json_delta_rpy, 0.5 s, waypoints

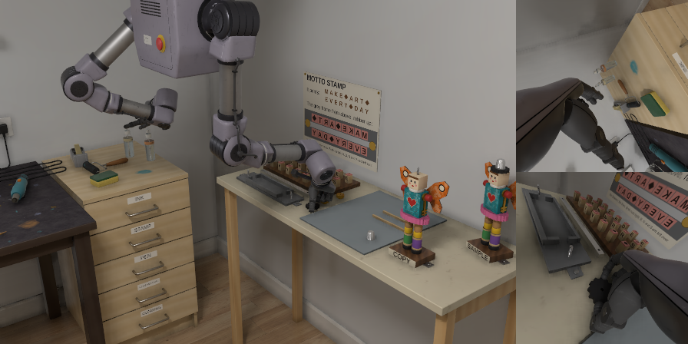R 381 -123 798, -11 13 -99, 80 60 -1, 25, tips 15 19 108, 23 74 109, 5 44 69, -11 40 61, -27 37 56. L 23 484 1012, -69 59 -42, -71 -66 24, 96, tips 15 12 123, 26 -105 124, 5 -106 125, -16 -106 122, -40 -102 103. Base. Camera -765 -1511 1643, 52 77 -37, 83 -56 -3

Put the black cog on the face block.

{"right": {"position": {"x": 20.1, "y": -26.6, "z": 42.8}, "rotation": {"roll": 0.0, "pitch": -0.1, "yaw": -0.7}, "grip": 0.10, "thumb": {"thumb_x": 1.5, "thumb_y": 8.1, "thumb_z": -1.7}, "index": {"index_x": -1.0, "index_y": -8.8, "index_z": -2.6}, "middle": {"middle_x": 0.0, "middle_y": 0.0, "middle_z": -4.9}, "ring": {"ring_x": 0.0, "ring_y": 1.0, "ring_z": -3.5}, "little": {"little_x": 0.0, "little_y": 1.0, "little_z": -2.8}}, "left": {"position": {"x": 0.0, "y": 0.0, "z": -0.3}}, "base": {"forward": 0.1, "left": 0.0, "turn_left": 0.0}}
